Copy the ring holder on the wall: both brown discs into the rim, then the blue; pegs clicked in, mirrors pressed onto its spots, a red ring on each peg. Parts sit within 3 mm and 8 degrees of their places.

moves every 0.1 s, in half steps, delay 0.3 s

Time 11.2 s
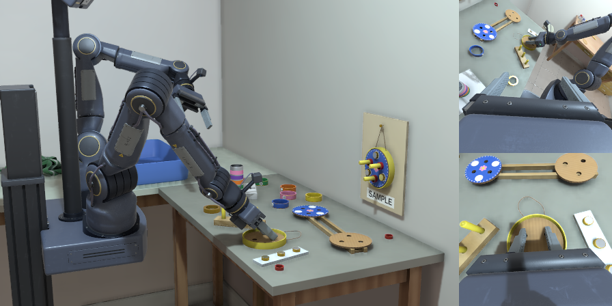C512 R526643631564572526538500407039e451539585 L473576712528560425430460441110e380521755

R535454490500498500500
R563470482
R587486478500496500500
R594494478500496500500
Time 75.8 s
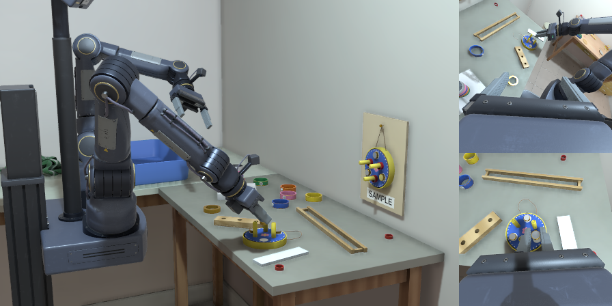C512 R522629620559573534551500414018e433533584 L473576712528560425430460441110e380521755

R497524500
R497518500
R498514501
R497512500
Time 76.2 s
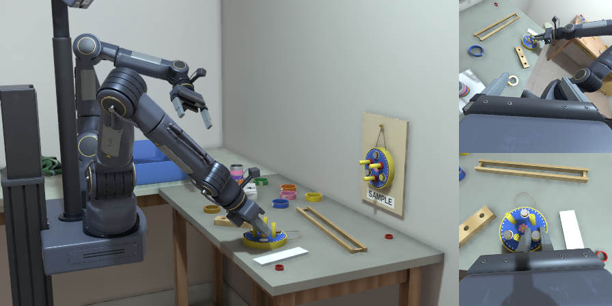C512 R522637620559573534550500414018e437539578 L473576712528560425430460441110e380521755

hold
R497512500
hold
hold
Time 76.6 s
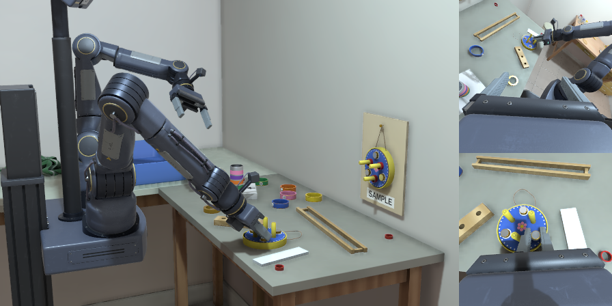C512 R522640620560572535551500414018e438542575 L472576712528560425430460441110e380520755

R497508500
R497502500500500503510
R498502501500500503506
hold
hold
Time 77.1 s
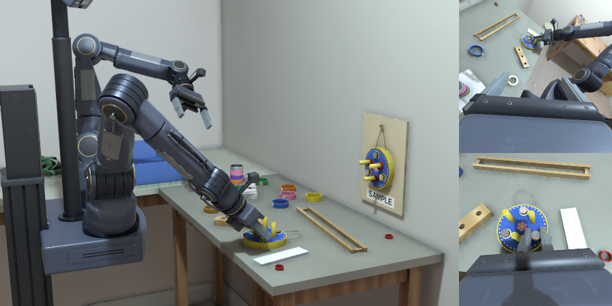C512 R522640620559572535551500414018e438541575 L472577712528560425430460441110e380521755

hold
hold
hold
hold
R497498500
